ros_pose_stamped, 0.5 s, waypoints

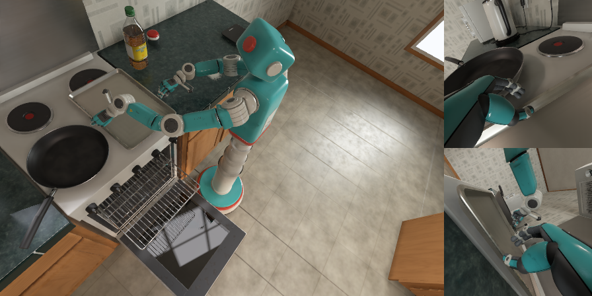R 389 163 958, 20 58 -79, 0 81 59, 20, tips 10 16 82, 15 46 83, 4 46 83, -6 26 44, -14 25 40. L 468 432 962, 56 1 -83, 0 -100 -1, 20, tips 10 -16 82, 15 -46 83, 4 -46 83, -7 -26 44, -14 -26 40. Camera -138 621 1726, 18 -48 -86, -78 -60 18
right_pose: {position: {x: 0.3894, y: 0.1626, z: 0.9576}, orientation: {x: 0.029, y: 0.946, z: 0.308, w: 0.096}}
right_gripper: {position: 0.0198}
right_thumb: {thumb_x: 0.0101, thumb_y: 0.0161, thumb_z: 0.0823}
right_index: {index_x: 0.0152, index_y: 0.0458, index_z: 0.0832}
right_middle: {middle_x: 0.0042, middle_y: 0.0459, middle_z: 0.0829}
right_ring: {ring_x: -0.0063, ring_y: 0.0264, ring_z: 0.0435}
right_little: {little_x: -0.0143, little_y: 0.0254, little_z: 0.0397}
left_pose: {position: {x: 0.4682, y: 0.4318, z: 0.9623}, orientation: {x: -0.956, y: 0.002, z: -0.295, w: 0.005}}
left_gripper: {position: 0.0203}
left_thumb: {thumb_x: 0.0101, thumb_y: -0.0157, thumb_z: 0.0823}
left_index: {index_x: 0.0152, index_y: -0.0459, index_z: 0.0832}
left_middle: {middle_x: 0.0043, middle_y: -0.0460, middle_z: 0.0829}
left_ring: {ring_x: -0.0068, ring_y: -0.0263, ring_z: 0.0440}
left_little: {little_x: -0.0142, little_y: -0.0255, little_z: 0.0395}

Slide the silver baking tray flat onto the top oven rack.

right_pose: {position: {x: 0.3887, y: 0.1776, z: 0.9298}, orientation: {x: 0.029, y: 0.946, z: 0.308, w: 0.097}}
right_gripper: {position: 0.0166}
right_thumb: {thumb_x: 0.0101, thumb_y: 0.0181, thumb_z: 0.0823}
right_index: {index_x: 0.0152, index_y: 0.0438, index_z: 0.0832}
right_middle: {middle_x: 0.0042, middle_y: 0.0444, middle_z: 0.0829}
right_ring: {ring_x: -0.0063, ring_y: 0.0264, ring_z: 0.0436}
right_little: {little_x: -0.0141, little_y: 0.0254, little_z: 0.0399}
left_pose: {position: {x: 0.4684, y: 0.4375, z: 0.9337}, orientation: {x: -0.956, y: 0.002, z: -0.295, w: 0.004}}
left_gripper: {position: 0.0156}
left_thumb: {thumb_x: 0.0101, thumb_y: -0.0212, thumb_z: 0.0813}
left_index: {index_x: 0.0152, index_y: -0.0424, index_z: 0.0827}
left_middle: {middle_x: 0.0043, middle_y: -0.0435, middle_z: 0.0824}
left_ring: {ring_x: -0.0068, ring_y: -0.0271, ring_z: 0.0433}
left_little: {little_x: -0.0139, little_y: -0.0255, little_z: 0.0396}
